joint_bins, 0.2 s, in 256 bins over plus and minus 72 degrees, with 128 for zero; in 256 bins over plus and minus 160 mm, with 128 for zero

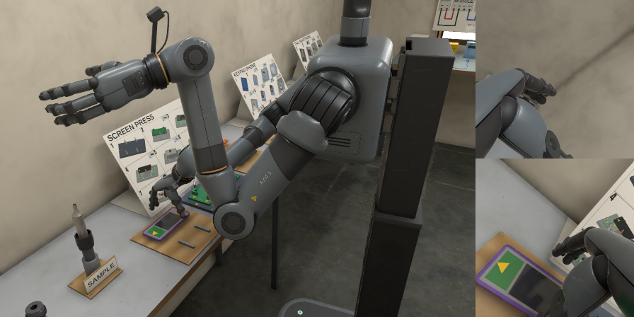R joints 45 1 -72 75 5 -84 90, 524 148 866, 0 0 -100, 99 -14 0, 94, tips 16 -8 123, 29 102 125, 6 103 124, -13 40 67. L joints 25 19 14 140 -23 -98 108, 484 431 1347, 98 6 -17, 9 -98 16, 96, tips 17 13 122, 29 -106 123, 6 -107 125, -18 -107 121. Torso joints 731. Base. Camera -34 920 1545, 34 -81 -48, -93 -37 -3

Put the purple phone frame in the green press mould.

128 125 127 122 128 131 129 231 128 132 129 128 126 128 128 126 128 128 128 128 128 128 128 128 128 128 128 255 128 128 128 128 128 128 128 128 128 128 128 128 128 128 128 128
